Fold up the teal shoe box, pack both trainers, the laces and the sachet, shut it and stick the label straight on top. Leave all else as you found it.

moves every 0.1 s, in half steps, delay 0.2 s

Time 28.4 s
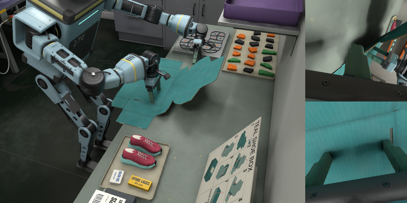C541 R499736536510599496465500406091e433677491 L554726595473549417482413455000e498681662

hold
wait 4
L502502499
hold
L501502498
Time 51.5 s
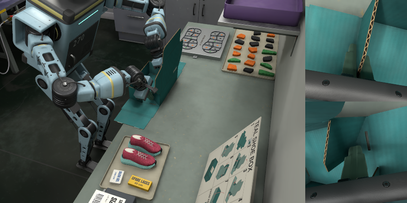C541 R498732528536590525463538415000e415673471 L516735577536592484459500409002e502670662

R519502506
R470496483513496504500
R428490460531492507500
R418484439535492508500e398490435
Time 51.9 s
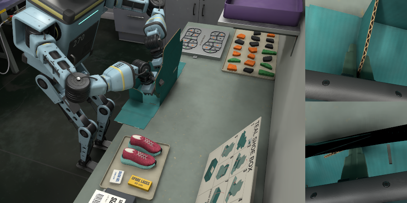C541 R501732529537591520462534414000e419673474 L516735577536592484459500409002e502670662

R426478424529492506500e402482444
R429470423518494503500e405478454
R421468427510496503500e404472459
R415464434506498502500
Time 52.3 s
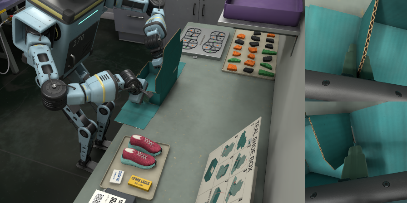C541 R484727514532586540465549420000e397670461 L516735577536592484459500409002e502670662

R412464439
R409464442504498501500
R411464447506498500500
R441476466
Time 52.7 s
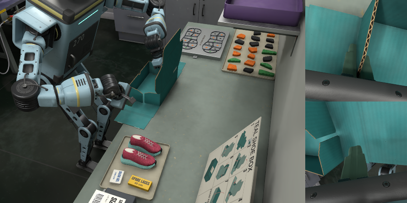C541 R465719500531585542466552422000e375662455 L516735577536592484459500409002e502670662

R477492487
hold
R502500499499500502500
hold
